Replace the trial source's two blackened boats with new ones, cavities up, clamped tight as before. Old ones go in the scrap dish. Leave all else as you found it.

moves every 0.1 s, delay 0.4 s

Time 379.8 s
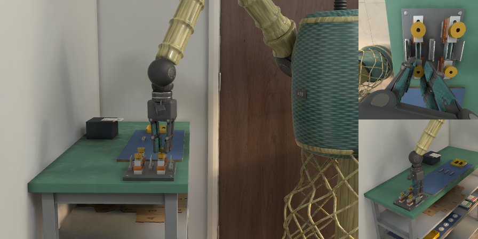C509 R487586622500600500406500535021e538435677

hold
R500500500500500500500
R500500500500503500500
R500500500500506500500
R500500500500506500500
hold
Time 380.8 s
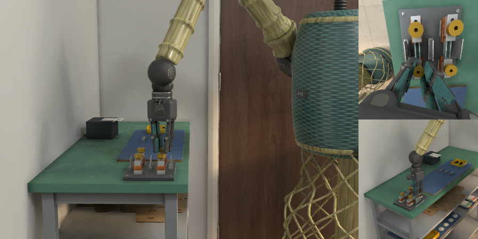C509 R487586622500600500407500537021e538435677

R500500500501508500500e510499488
hold
hold
hold
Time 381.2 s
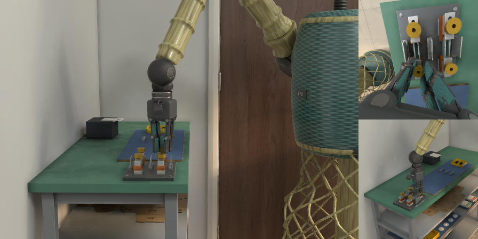C509 R487586622500600500410500543021e540434675

R500500500500501500512
hold
hold
hold
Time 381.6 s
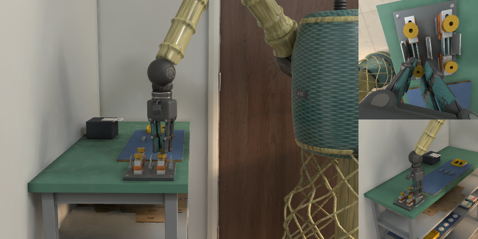C509 R487586622500600500412500547021e541434673

R500496500500488500500
R500490500500466500500
R500487501499450500500
R500486500499445500500e477499538
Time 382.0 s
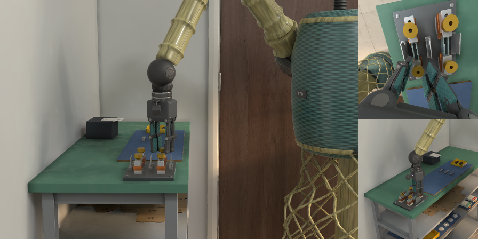C509 R487586622500600500412500547033e541434673

R500490498500445500500e474504537
R500495494500445500500e472511532
R500499492500444499500
R500500492500445499500
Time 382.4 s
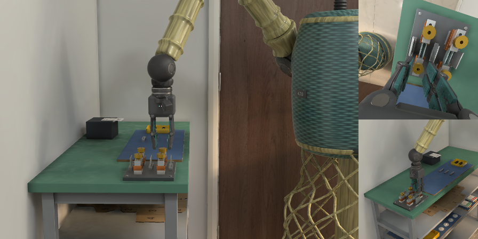C509 R487581622500600500401500485033e535433684

R500500492499445500500e473520525
R500500492499444500500e473522525
R500500492500444499500e474524522
R500501492500445499500e476524519
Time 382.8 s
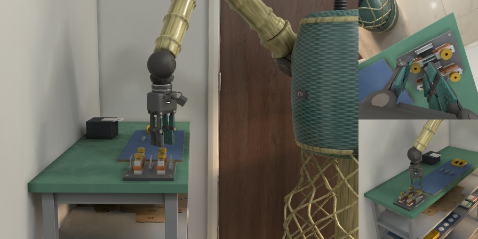C509 R487580619500600500444500417033e524439697

R500501492499445500500e478525518
R500500492499445500500e480525516
R500500492500445500500e481525514
R500500491500444500500e483525511
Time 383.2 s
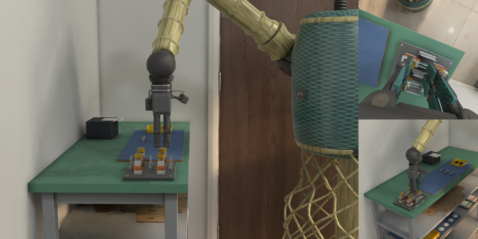C509 R487580615500600500523500403033e513448706

R501500491500444499500e485524510
R501500492500445499500e486524508
R500500492499445500500e487523508
R500501492499444500500e489522506
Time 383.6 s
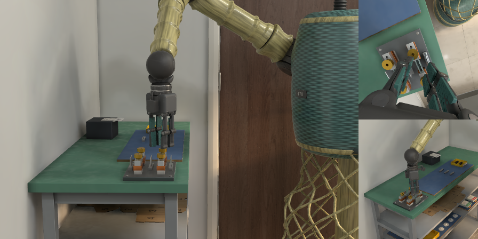C509 R487580612500600500587500451033e505459713

R500500492500445500500e490521504
R500500492500446500500e491520503
R500500492499447500500e492519502
R501501492500447499500e493519501
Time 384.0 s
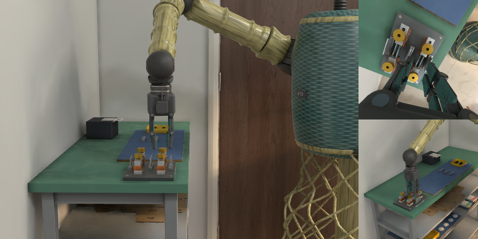C509 R487580609500600500595500531033e499469716

R501500492500447499500e493519500
R500500492500447500500e494517500
R500500493499447500500e495515499
R500502494499447500500e495516500
